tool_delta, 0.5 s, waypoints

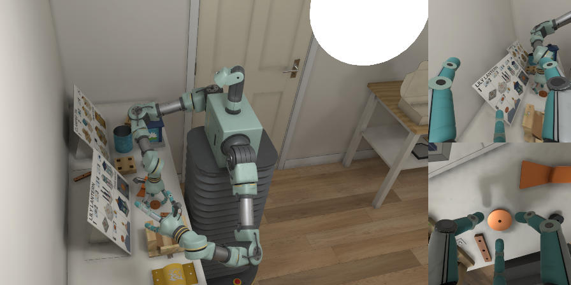R -159 1454 1239, 0 100 0, 63 0 77, 63, tips 0 -40 146, 34 19 146, -34 20 146. L -129 1123 920, -70 7 71, 68 -22 70, 142, tips 0 82 147, 71 -41 147, -71 -41 147. Base. Camera 1491, 6 65 76, 100 -9 0

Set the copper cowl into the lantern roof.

R499499523500499500486t500506500i493496500m506496500 L500500500 B500500500
